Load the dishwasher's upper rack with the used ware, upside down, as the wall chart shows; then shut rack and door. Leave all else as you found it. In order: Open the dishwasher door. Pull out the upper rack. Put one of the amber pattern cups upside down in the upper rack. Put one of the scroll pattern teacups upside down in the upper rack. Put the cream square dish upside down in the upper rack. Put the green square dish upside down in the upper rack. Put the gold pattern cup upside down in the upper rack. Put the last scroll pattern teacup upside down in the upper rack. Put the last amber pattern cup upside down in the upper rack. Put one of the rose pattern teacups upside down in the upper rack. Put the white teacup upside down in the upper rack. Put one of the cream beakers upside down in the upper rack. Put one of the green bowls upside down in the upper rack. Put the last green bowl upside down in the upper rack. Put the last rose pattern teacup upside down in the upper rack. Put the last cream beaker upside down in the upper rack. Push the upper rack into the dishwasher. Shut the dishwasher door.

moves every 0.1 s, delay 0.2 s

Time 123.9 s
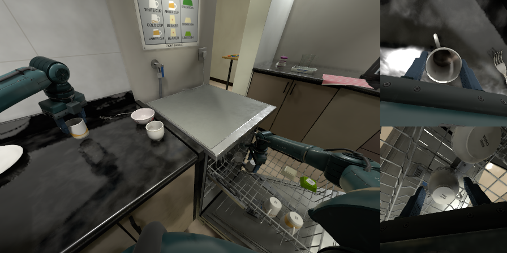C537 R589653366500600500506500600076e606569296 L386571352476597508528499596060e386534275 E486537

R503449480499499507500 L527480490508504486500
R498450479499498512500 L528485490508504486500
R492450478498498516500 L529487489508504486500
R487450477498497518500 L529488489508504486500
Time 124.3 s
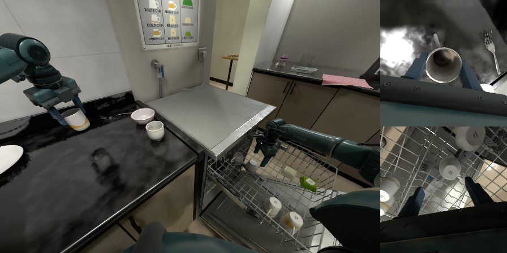C537 R590631359493600500505500600081e617558287 L396561348494598518531485594060e381533269 E486537

R484451477498497518500 L529489489507504486500
R481451477498497519500 L530490489507504485500
R477452477498497519500 L531490489508505485500
R474452478498497519500 L531491488508504486500e490508484
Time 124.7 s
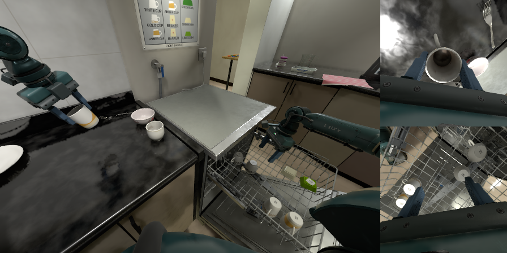C537 R584610349470595497501503600081e624548278 L409555343515595529532468589060e376537263 E486537

R471453478498498519500 L531491488507504486500e491506484
R468455479498498519500 L531491488507505486500
R465456480497497519500 L531491489508505486500
R464456481498497519500 L530491488508504486500
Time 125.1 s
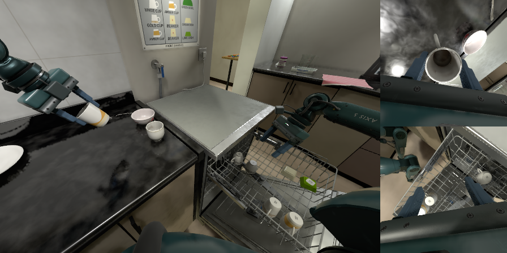C537 R573590339445583494496505600081e627541270 L422551338536585537529452583060e372539257 E486537

R462459482498497519500 L530492488508504486500
R459460483498497519500 L531492488508504486500
R456463485498497518500 L531493489508504486500
R455465486498498518500 L531493489507504485500
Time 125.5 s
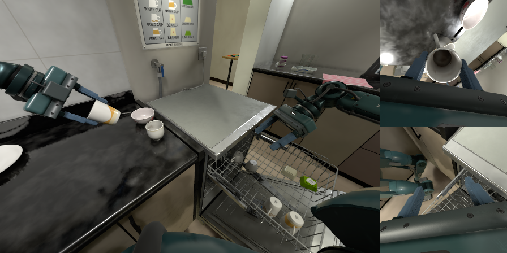C536 R557571331425565488490506599081e627539268 L435547333555571544522437574060e370544252 E486537

R453467488498498519500 L531493489508505486500
R451469490498497519500 L531493488508505486500
R450471492499497519500e493512520 L531493489508504486500
R449473494498498518500e491513524 L530493490508504486500
